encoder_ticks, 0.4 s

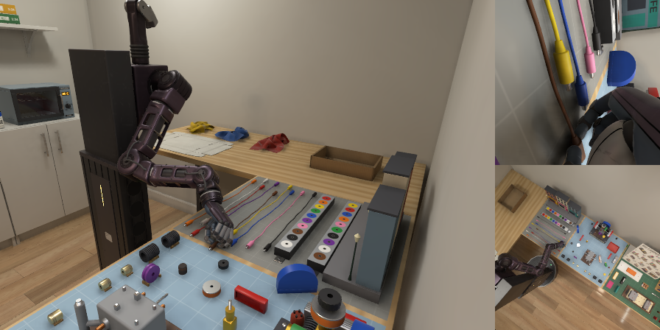R joints -42 0 79 108 -2 -65 6, -154 -554 2, -63 -9 -77, 13 -99 1, 1, tips 15 29 89, 17 49 91, 5 37 58, -8 34 52, -17 33 47. Torso joints 663. Base. Camera -647 -1026 490, 75 56 -35, 60 -80 3
1568,2047,2951,3272,2025,1307,2118,1,15,29,89,17,49,91,5,37,58,-8,34,52,-17,33,47,663,0,0,2048

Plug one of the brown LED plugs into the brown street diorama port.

1559,2049,2957,3288,2039,1290,2114,0,16,38,85,18,39,87,5,37,55,-8,34,50,-17,33,45,663,0,0,2048
